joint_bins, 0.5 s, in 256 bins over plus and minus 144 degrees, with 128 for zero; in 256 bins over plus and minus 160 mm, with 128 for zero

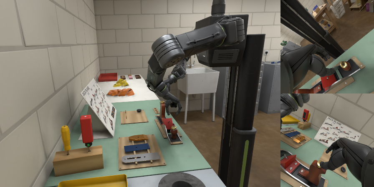R joints 15 67 -74 140 -23 -48 96, 319 -125 1025, 18 35 -92, 95 18 25, 20, tips 13 17 104, 13 61 105, 5 37 61, -9 33 55, -18 33 49. L joints 80 31 -121 109 109 -63 -105, 285 97 990, 0 0 -100, 99 15 0, 32, tips 13 -17 104, 20 -62 105, 6 -62 106, -8 -34 56, -18 -33 50. Torso joints 924. Base. Camera 420 1017 1357, 4 -96 -27, -100 -3 -3

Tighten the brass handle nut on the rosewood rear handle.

136 132 125 120 146 152 126 64 128 130 128 128 127 128 128 129 128 128 128 129 128 128 127 129 131 130 132 127 136 143 104 128 128 128 128 128 128 128 128 128 128 128 128 128 128 128 128 128 128 128
